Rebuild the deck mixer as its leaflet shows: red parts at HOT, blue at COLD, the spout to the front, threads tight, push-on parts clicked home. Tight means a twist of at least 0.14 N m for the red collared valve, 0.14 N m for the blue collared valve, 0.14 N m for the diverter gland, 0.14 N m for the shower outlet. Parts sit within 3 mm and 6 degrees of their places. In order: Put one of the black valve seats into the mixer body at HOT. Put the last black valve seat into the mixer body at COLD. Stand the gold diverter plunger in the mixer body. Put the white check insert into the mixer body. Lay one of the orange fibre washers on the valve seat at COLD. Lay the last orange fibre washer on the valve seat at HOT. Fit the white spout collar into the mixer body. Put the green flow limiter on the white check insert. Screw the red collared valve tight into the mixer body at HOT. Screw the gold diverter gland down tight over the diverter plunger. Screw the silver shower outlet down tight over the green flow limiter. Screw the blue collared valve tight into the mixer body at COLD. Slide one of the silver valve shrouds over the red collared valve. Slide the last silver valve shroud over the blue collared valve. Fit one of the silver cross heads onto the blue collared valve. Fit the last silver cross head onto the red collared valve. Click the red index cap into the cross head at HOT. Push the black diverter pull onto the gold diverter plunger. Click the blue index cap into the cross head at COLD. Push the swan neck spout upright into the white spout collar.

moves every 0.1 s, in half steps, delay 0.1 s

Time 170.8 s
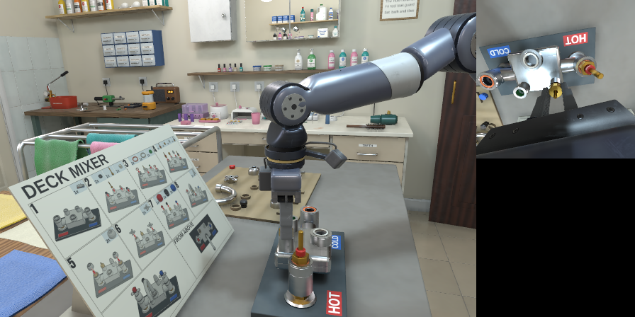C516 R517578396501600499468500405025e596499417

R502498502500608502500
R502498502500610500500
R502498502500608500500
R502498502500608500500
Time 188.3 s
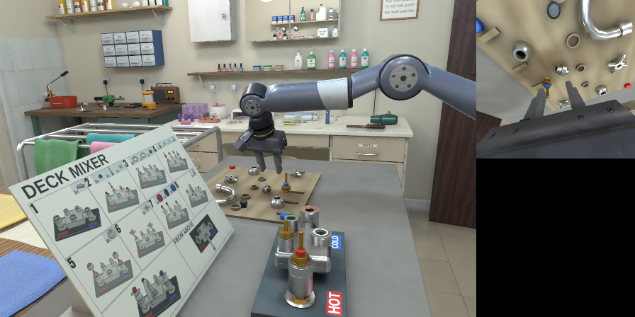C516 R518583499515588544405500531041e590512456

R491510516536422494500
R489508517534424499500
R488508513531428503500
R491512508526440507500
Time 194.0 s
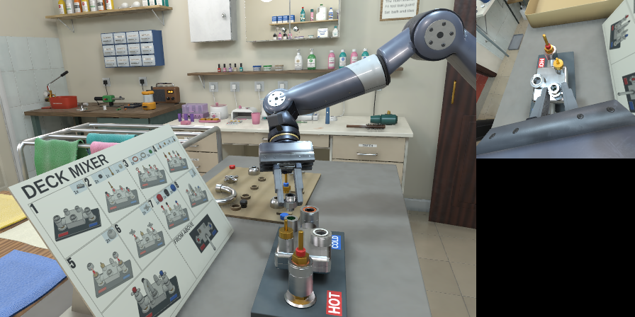C516 R521572414499570429400499500026e597495446

hold
hold
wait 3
R502510502
R502520502
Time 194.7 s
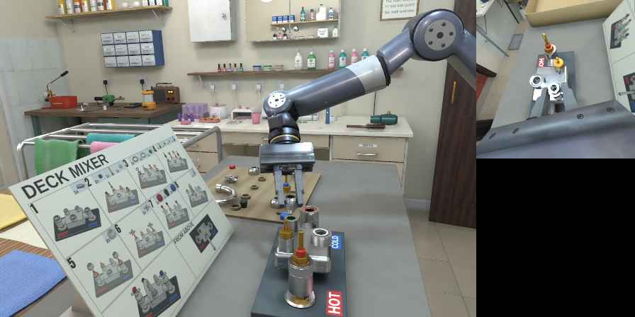C516 R521572414499570429400499501026e597495446

R502522502
R502514502
R502506502
hold
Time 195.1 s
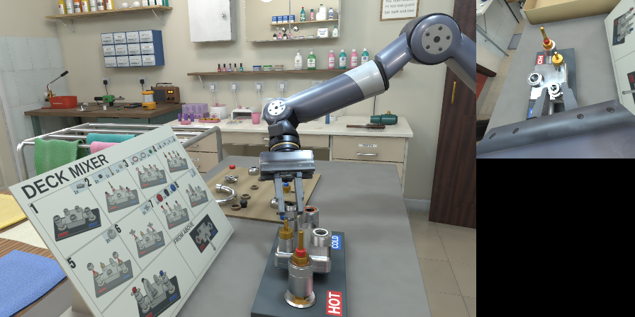C516 R521576414500570429400500500026e596496446

hold
R502502502500500500510
R502502502500500500509
hold
hold
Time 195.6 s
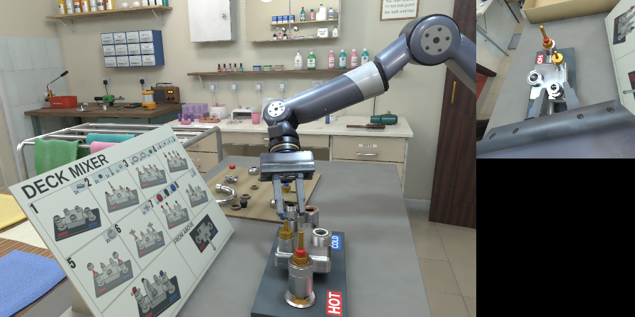C516 R521577414500570429400500500035e596497446

hold
hold
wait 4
R502498502506498501500
R506500501533478503500
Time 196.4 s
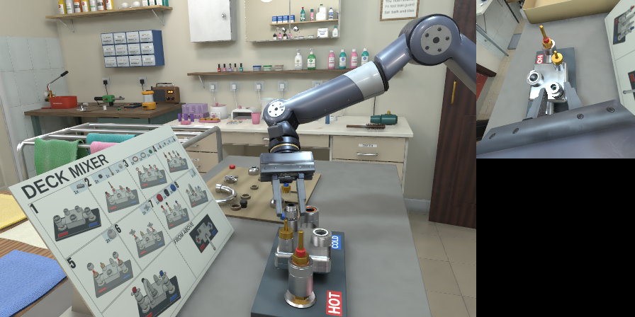C516 R521577414500571430400500500035e596496446

R508502500563458507500
R504502499579448516500
R501500504581444523500
R499496504565444525500
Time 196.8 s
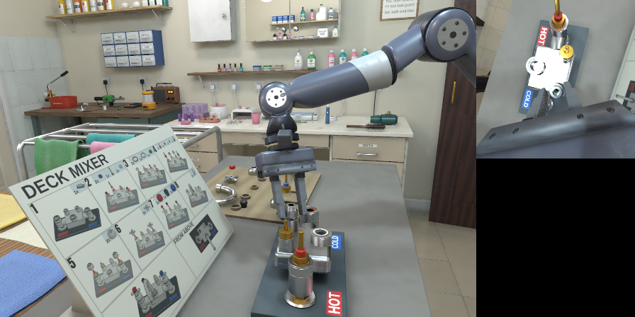C516 R522578414508597477407499464035e598493432

R497494503544444523500
R498496502524442515500
R502496502510442506500
R502498502502444502500
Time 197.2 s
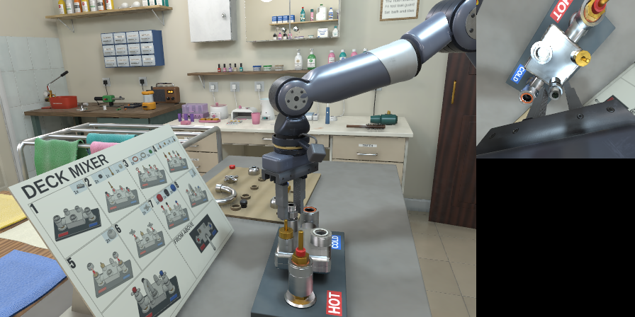C516 R521577414500600499431499428035e601490426

R502498500500452500500
R502498502500472500500
R502498502500490500500
hold
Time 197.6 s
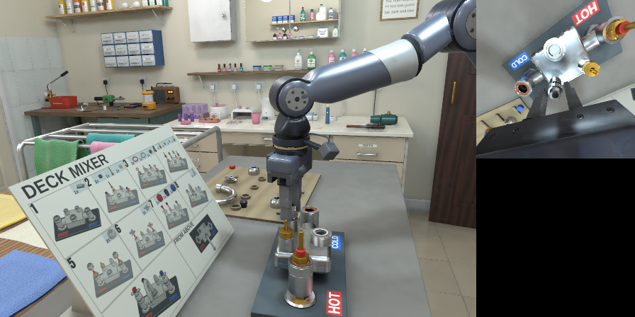C516 R521577414500600500450500414035e601490426

hold
R504498501498500500465
hold
R502498502
hold
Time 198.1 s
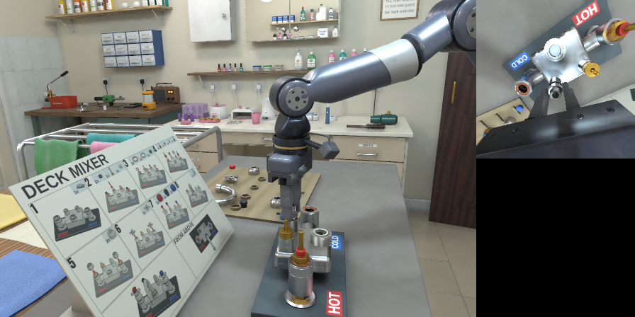C516 R521577414500600499450499414026e601490426

R502498502500508500500
R502498502500546500500
R502498502500588500500
R502498502500608500500
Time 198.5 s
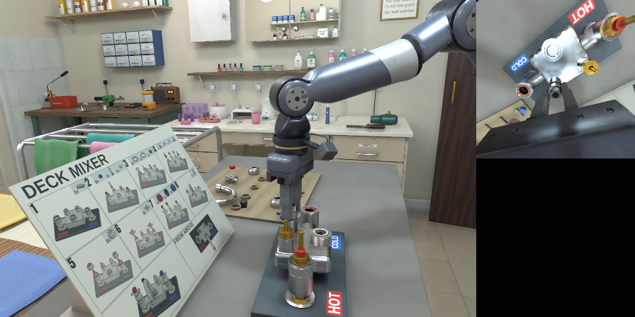C516 R521577414500600499431499428026e601490426

R502498502500610500500
R502498502500610500500
R502498502500612500500
R502498502500612500500
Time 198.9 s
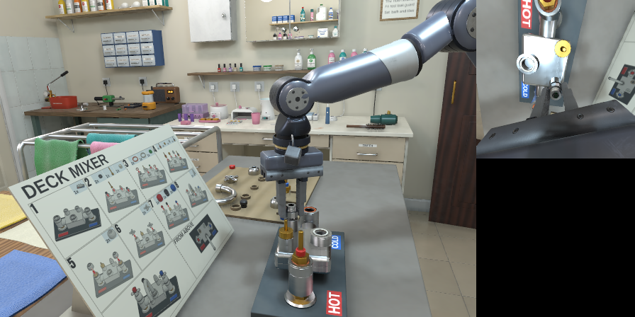C516 R521577414500600499400500503026e601490426

R502498502498610500500
R502498502498610500500
R502498502500610500500
R502498502498610500500
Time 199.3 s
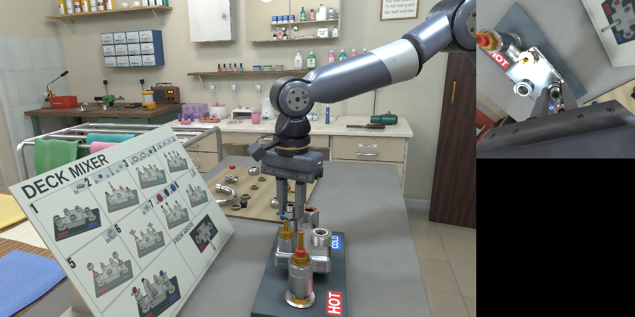C516 R522577414500600499435500576026e601490426

R502498502498610500500
R502498502500610500500
R502498502498612500500
R502498502498612500500
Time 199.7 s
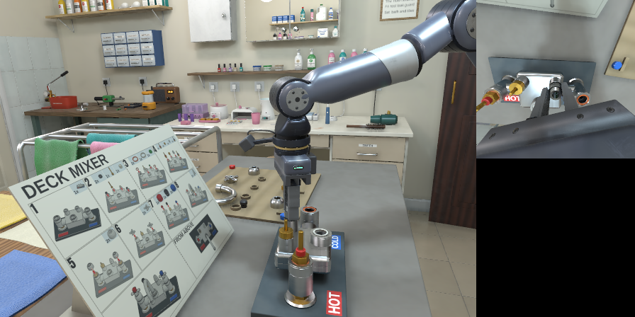C516 R522577414500600500512500599026e601490426

R502498502500612500500
R502498502498610500500
R502498502498610500500
R502498502500610500500
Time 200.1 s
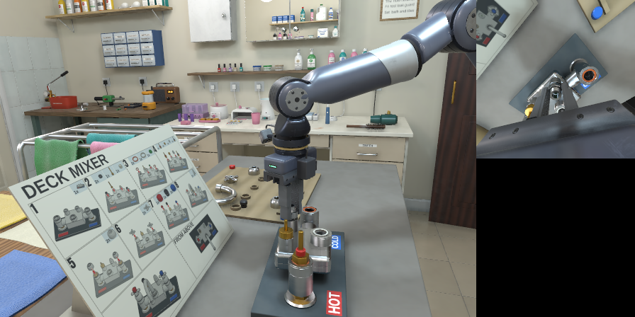C516 R522578414500600499582500557026e600491426

R502498502500610500500
R502498502500612500500
R502498502500610500500
R502498502500610500500
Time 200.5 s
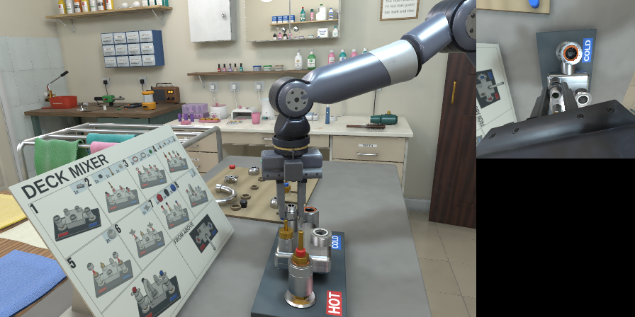C516 R521578414500600499597499477026e600491426

R502498502500610500500
R502498502500610500500
R502498502500604500500
R502498502500564500500
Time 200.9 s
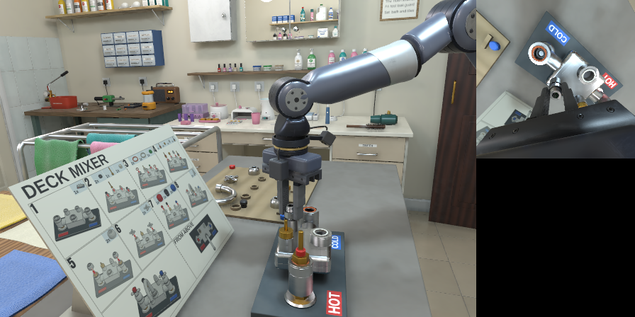C516 R521578414500600499541499409026e600491426

hold
hold
hold
R502498502500500500510
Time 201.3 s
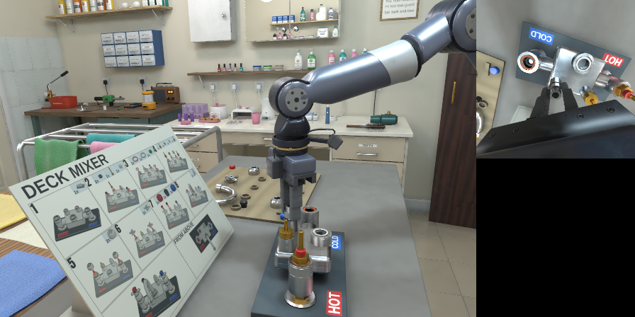C516 R521578414500600499532499405026e600491426

R502498502500500500509
hold
hold
R502498502500476502500
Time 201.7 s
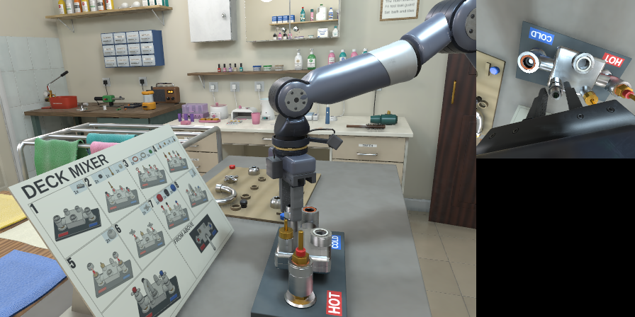C516 R521578414501600499532499405035e600491426

R502498502500432502500
R502498500500402500500
R502498500500394500500
R502498502500392500500
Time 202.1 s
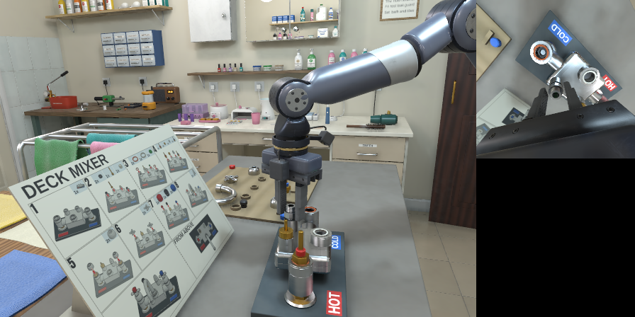C516 R521578414500600499583500443035e600491426

R504498501500392500500
R502498502500392500500
R502498502500390500500
R502498502500390500500
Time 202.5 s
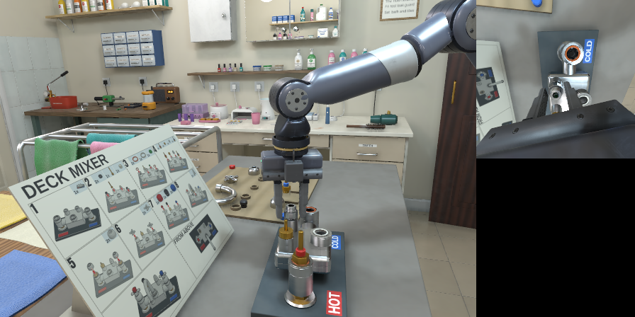C516 R521578414500600499597500522035e600491426

R502498502500392500500
R502498502500392500500
R502498502500392500500
R504498501500392500500
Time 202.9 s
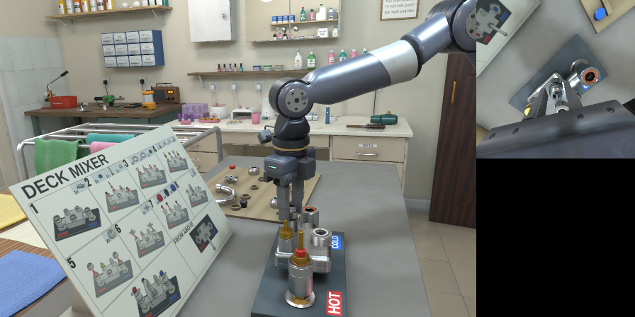C516 R521578414500600499550501587035e600491426

R504498501500392500500
R502496502500390500500
R502496502500390500500
R502498502500392500500
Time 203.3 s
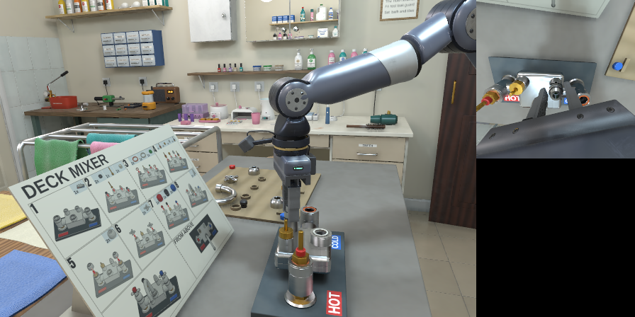C516 R521578414500600499470501595035e600491426

R502498502500392500500
R502498502500390500500
R502498502500390502500
R502498502500392502500
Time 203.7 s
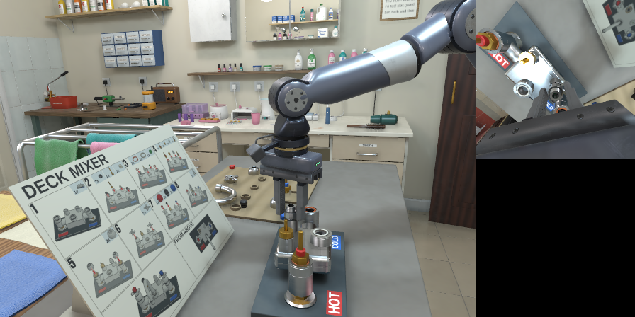C516 R521578414500600499410500543035e600491426

R502498502500392500500
R502498502500392500500
R502498502500392500500
R504498501500392500500
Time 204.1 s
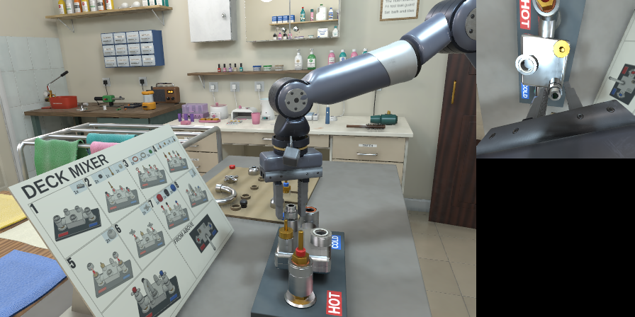C516 R521578414500600499411500454035e600491426

R504498501500392500500
R502498502500392502500
R502498502500390502500
R502498502500414500500
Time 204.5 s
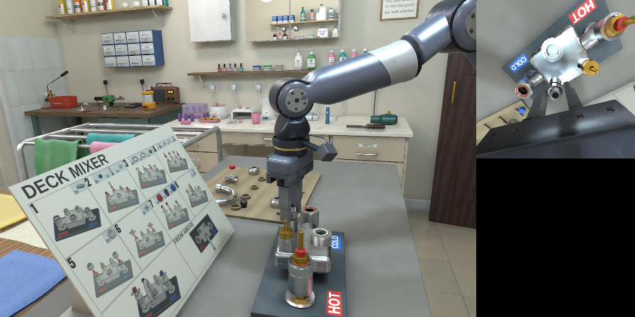C516 R521578414500600499463499407035e600491426

R502496502500458500500
hold
hold
hold
R502498502500500500465
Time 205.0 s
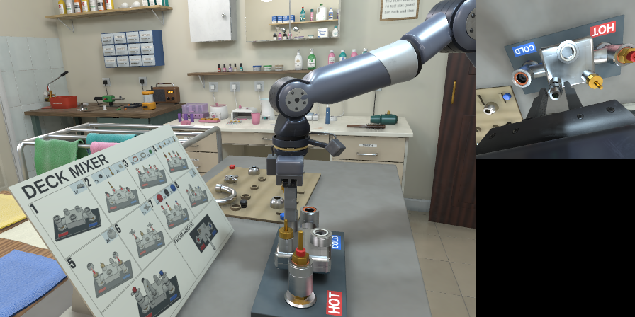C516 R521578414500600499481499402035e600491426

hold
hold
hold
hold
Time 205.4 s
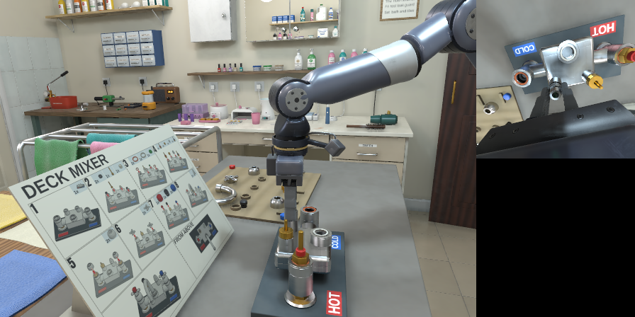C516 R521578414500600499481499402026e600491426

hold
R502498502500526500500
R502498502500570500500
R502498502498598500500
R502498502498606500500
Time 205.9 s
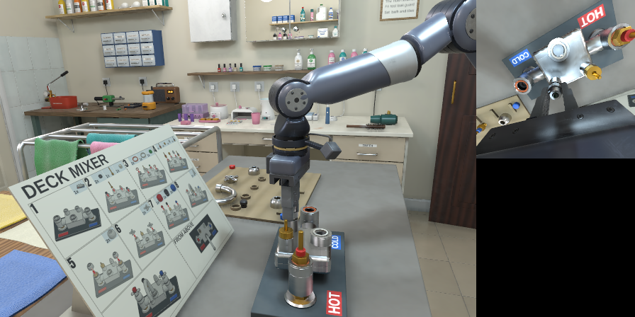C516 R521578414500600499433500426026e600491426

R502498500500608500500
R502498500500608500500
R502498500498610500500
R502498500500610500500
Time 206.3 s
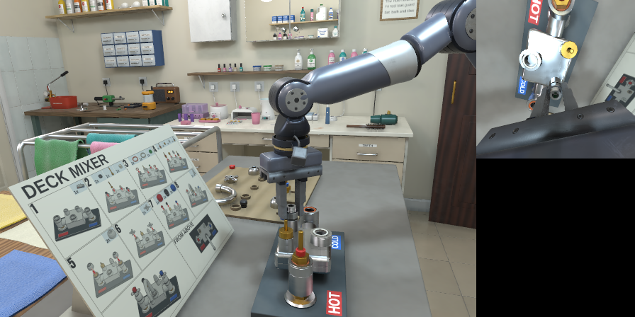C516 R521578414500600499400500499026e600491426

R502498500500610500500
R502498500498608502500
R502498500500608500500
R500498500500610500500
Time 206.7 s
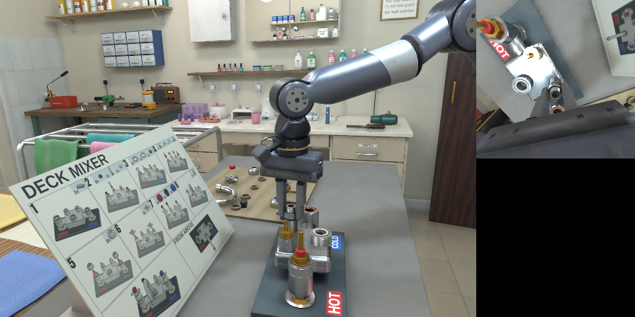C516 R522578414501600499424501565026e600491426

R500498500500608502500
R500498500498610502500
R500498500500610502500
R500498500500608500500
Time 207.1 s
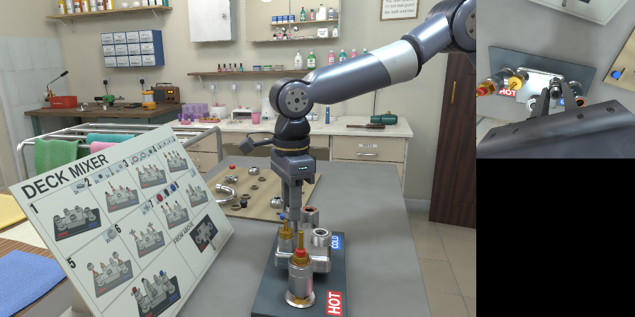C516 R522578414501600499497501600026e600491426

R500498500500608502500
R500498502500608502500
R500498502500608500500
R500498502500608500500
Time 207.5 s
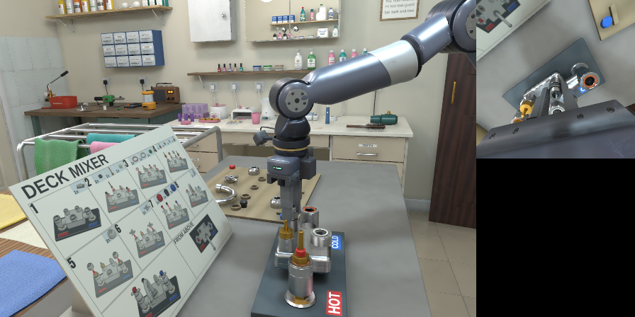C516 R522578414501600499577500563026e600491426

R500498502500610502500
R500498502500610502500
R500498502500608500500
R500498502500610500500
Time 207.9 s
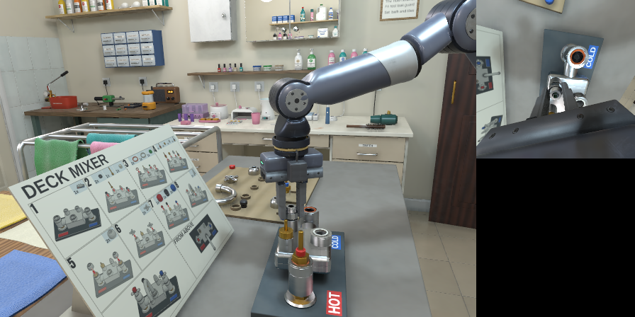C516 R521578414500600499599499486026e600491426

R502498502500610502500
R502498502500610500500
R502498502500608500500
R502498502500608500500
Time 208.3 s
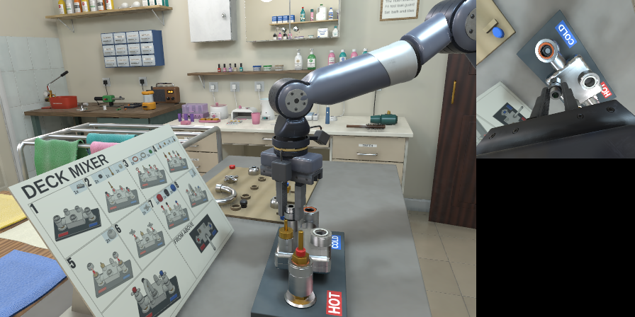C516 R521578414500600499565499424026e600491426

R502498502500584500500
R502498502500542500500
hold
hold
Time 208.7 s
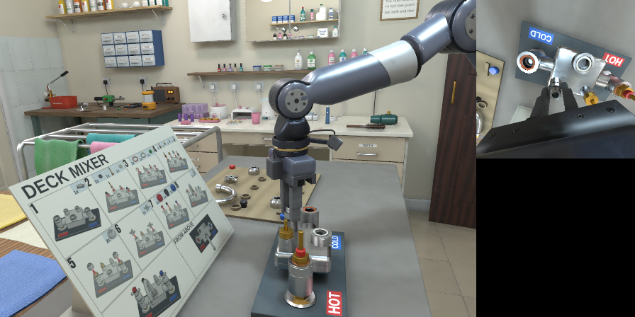C516 R521578414500600499532499405026e600491426

R502498502500500500510
R502498502500500500509
hold
hold
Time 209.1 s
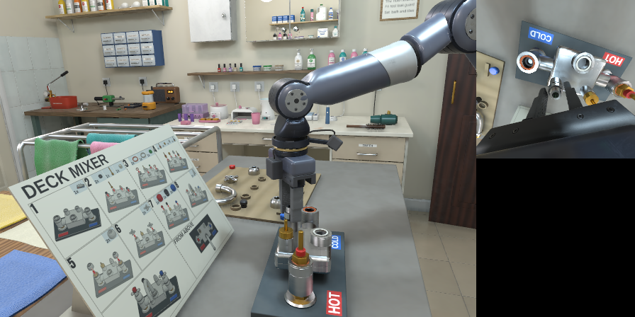C516 R521578414500600499532499405035e600491426

R502498502500492500500
R502498502500454500500
R502498502500414500500
R504498501500396502500
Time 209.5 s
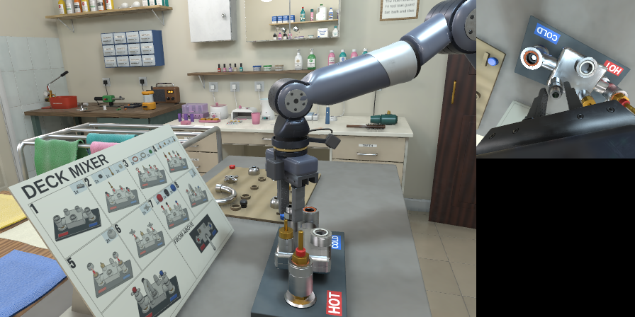C516 R521578414501600499561499421035e600491426

R504498501500390502500
R502498502500392500500
R502498502500392500500
R502498502500390500500
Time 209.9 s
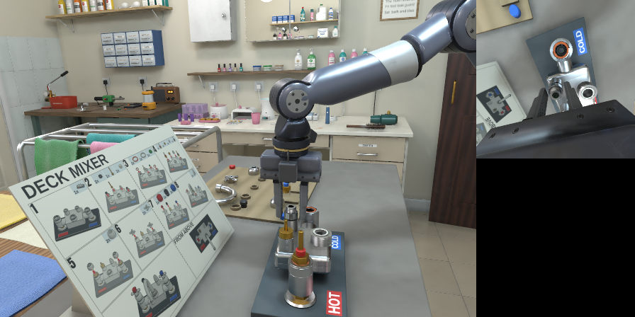C516 R521578414500600499600500491035e600491426

R502496502500392500500
R502498502500392500500
R502498502500392500500
R502498502500390500500
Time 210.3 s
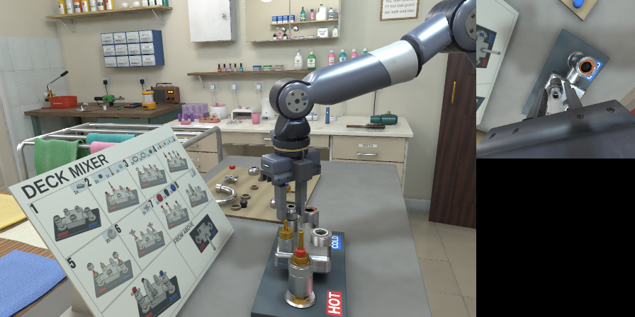C516 R521578414500600499575501567035e600491426

R502498502500390500500
R502498502500392500500
R502498502500392500500
R502498502500392500500
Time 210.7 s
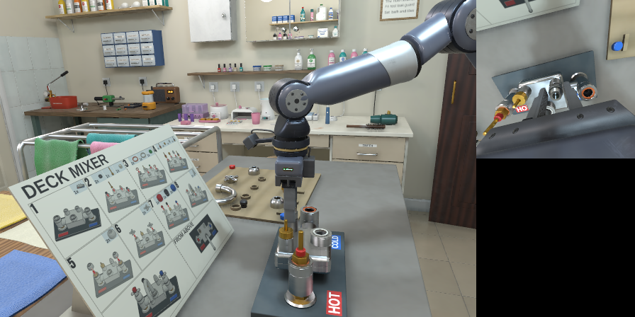C516 R521578414500600499491501600035e600491426

R502498502500390500500
R504498501500392500500
R504498501500392500500
R502498502500392502500
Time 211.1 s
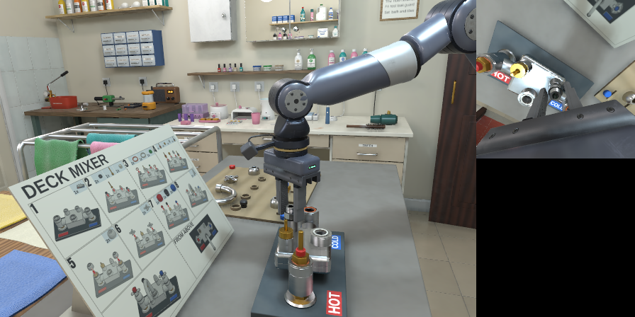C516 R521578414500600499428501569035e600491426

R502498502500390502500
R502496502500392500500
R502496500500392500500
R502498502500392500500
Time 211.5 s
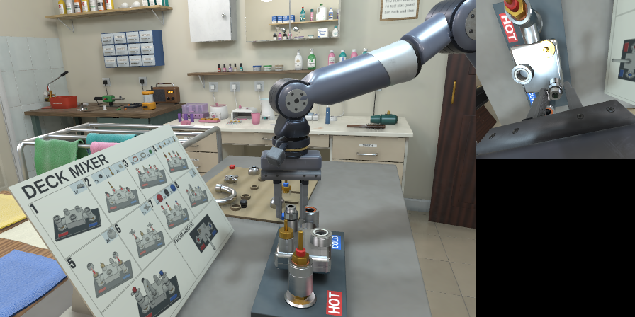C516 R521578414500600499400500494035e600491426

R502498502500390502500
R502498502500392502500
R504498501500390500500
R502498502500390500500
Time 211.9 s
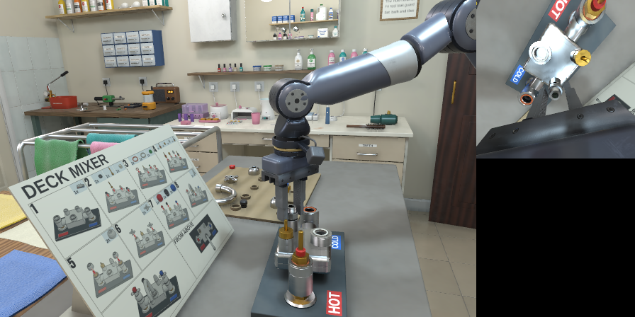C516 R521578414500600499445499417035e600491426

R502498502500398500500
R502498502500436500500
hold
hold
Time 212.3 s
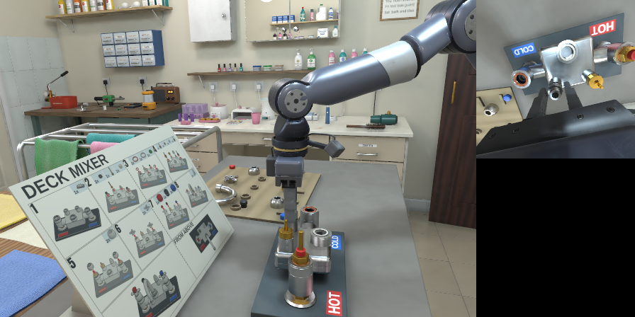C516 R521578414501600499480499402035e600491426

hold
R502498502500500502465
hold
hold
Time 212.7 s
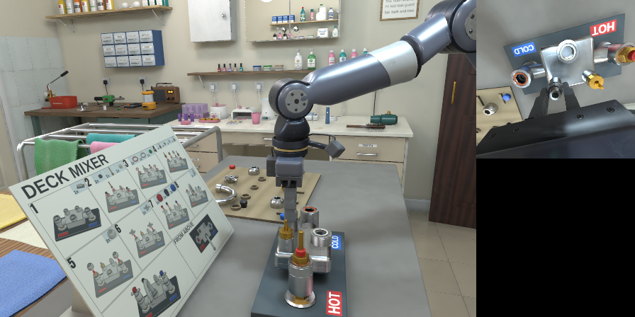C516 R521578414500600499480499402026e600491426

hold
R502498502500524500500
R502498502500568500500
R502498502498598500500
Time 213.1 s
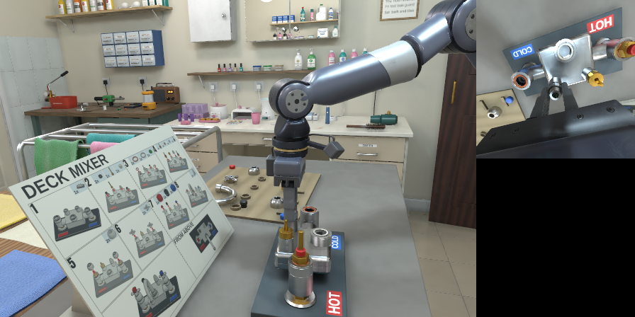C516 R521578414500600499458499409026e600491426

R502498500498608500500
R502498500500610500500
R502498500500608500500
R502498500498610500500
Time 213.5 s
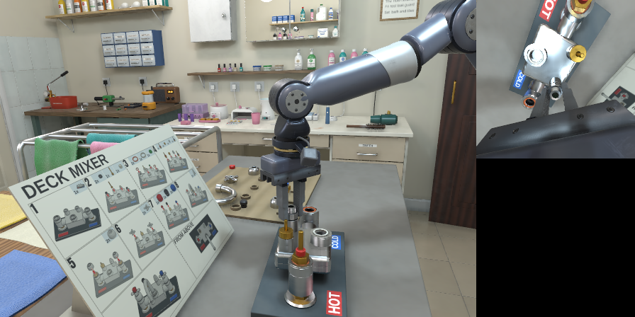C516 R521578414500600500405500469026e600491426

R502498500498610500500
R502498500500610500500
R502498500498608500500
R500498500498608500500
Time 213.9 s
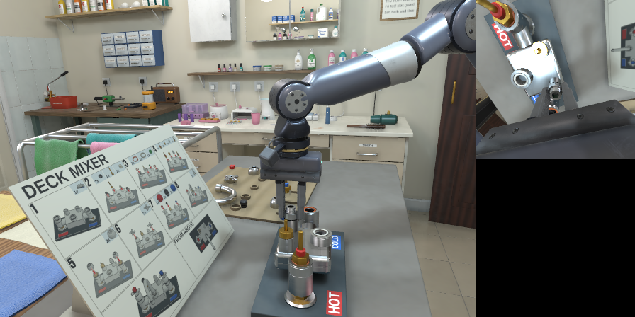C516 R522578414500600499418501557026e600491426

R500498500500608500500
R500498500500610502500
R500498500498610502500
R500498500498610500500
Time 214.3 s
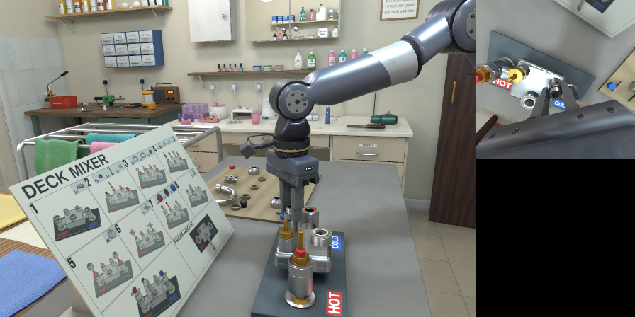C516 R522578414500600499476501597026e600491426

R500498500500610500500
R500498500500608502500
R500498500500608502500
R500498502500608500500
